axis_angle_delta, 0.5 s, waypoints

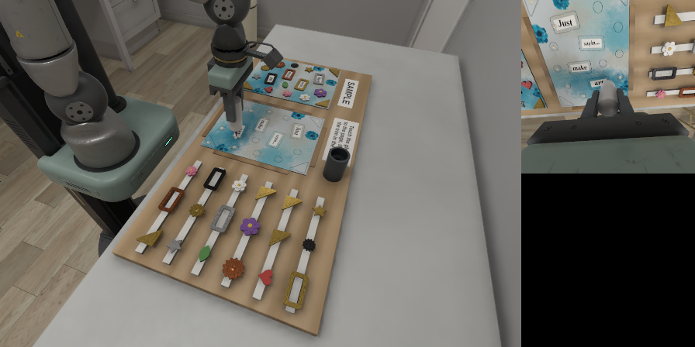R 372 102 104, 0 0 -100, 0 -100 0, 31. Camera 592 -349 503, -21 59 -78, 94 34 1

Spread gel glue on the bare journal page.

position: 4.5 0.8 0.2; rotation: -0.76 -0.65 -0.03 0.1; gripper: 2.5
